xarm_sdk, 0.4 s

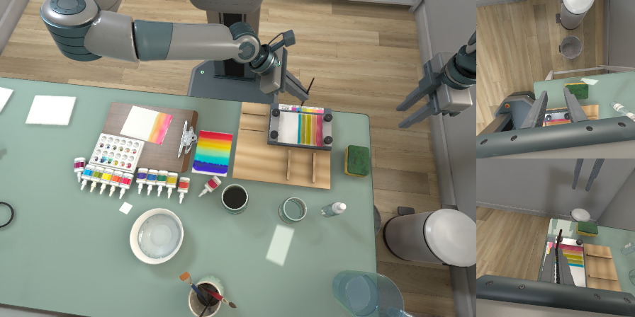R 434 283 137, 0 71 -70, 100 0 0, 5. L 496 543 178, 0 0 -100, 100 4 0, 40. Base. Camera 863 145 770, -31 -5 -95, -12 99 -1
right.set_servo_cartesian([433.9, 282.5, 137.4, -179.9, -45.2, 90.2])
right.set_gripper_position(30)
left.set_servo_cartesian([495.9, 543.4, 177.8, -179.9, 0.2, 92.0])
left.set_gripper_position(266)
base.move(0.0, 0.0, 0.0)

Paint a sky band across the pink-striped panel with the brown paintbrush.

right.set_servo_cartesian([434.1, 282.2, 137.1, -179.9, -45.1, 90.2])
right.set_gripper_position(0)
left.set_servo_cartesian([496.0, 543.7, 177.4, -179.9, 0.2, 92.0])
